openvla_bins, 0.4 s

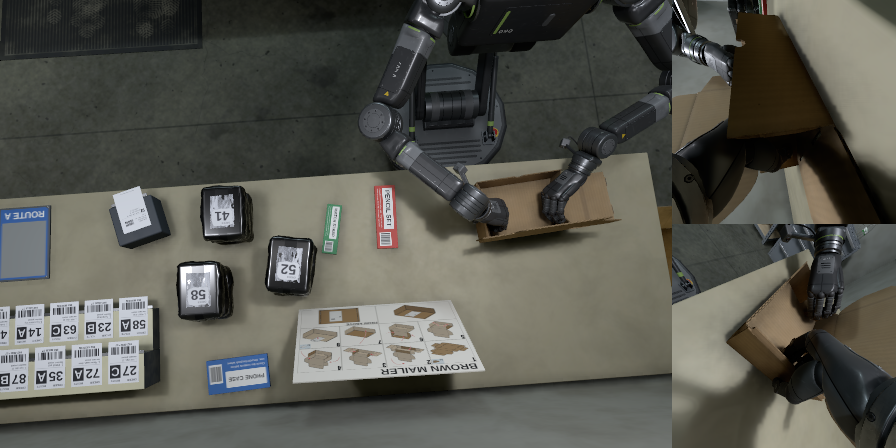R 406 -14 1322, -3 37 93, 97 -20 11, 24, tips 15 29 123, 21 69 125, 4 69 125, -12 68 122, -27 67 109. L 612 -21 1331, 18 87 47, 95 -27 14, 0, tips 15 -41 123, 22 -54 125, 5 -52 124, -12 -51 121, -27 -53 109. Base. Camera 1339, 0 -15 -99

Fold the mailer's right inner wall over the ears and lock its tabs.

127 128 129 133 150 125 18 129 132 127 128 123 127 128 125 127 128 127 128 128 126 128 128 128 128 128 128 128 0 128 128 128 128 128 128 128 128 128 128 128 128 128 128 128 128 128 128
